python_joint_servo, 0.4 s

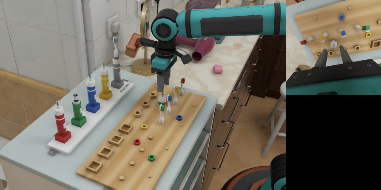R joints -23 -9 109 0 80 11, 521 199 85, 0 0 -100, -22 98 0, 40. Camera -32 1012 735, 51 -64 -58, -78 -63 1
arm.servo_j([-0.409, -0.157, 1.906, -0.002, 1.393, 0.193])
arm.gripper.move(0.040)

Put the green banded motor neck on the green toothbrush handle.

arm.servo_j([-0.409, -0.154, 1.927, -0.002, 1.368, 0.194])
